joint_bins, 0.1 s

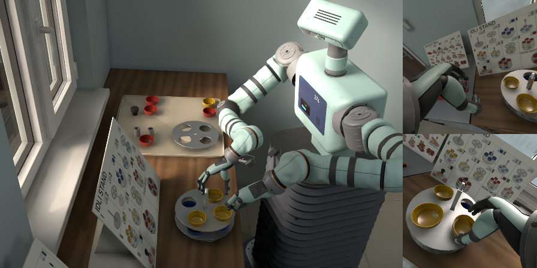R joints 61 8 -58 100 54 -122 140, 462 106 94, 9 30 -95, 97 -25 1, 63, tips 12 2 105, 18 77 105, 4 78 105. L joints 81 107 -76 130 81 -47 92, 469 314 233, 12 -35 -93, -97 -24 -4, 26, tips 14 -13 91, 13 -66 91, 5 -36 62. Torso joints 221. Base. Camera 841 1094 1070, -25 -77 -58, -96 28 5

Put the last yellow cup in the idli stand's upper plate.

126 135 131 138 136 119 130 209 128 128 128 128 128 128 128 127 128 128 128 128 128 128 128 128 84 128 128 128 128 128 128 128 128 128 128 128 128 128
